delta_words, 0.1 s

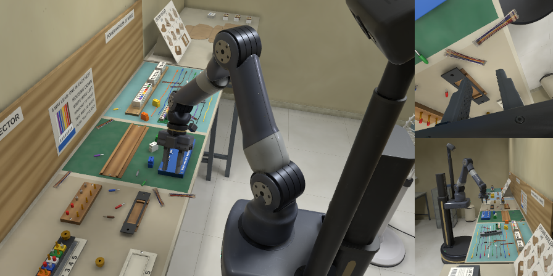R -58 812 931, -9 90 -42, 93 -7 -35, 35. Base. Camera 922, 4 59 81, 100 -8 0

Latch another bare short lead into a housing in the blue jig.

R left 17 down 16 near 18 tipaway 3 ccw 23 tipleft 2 B500500500
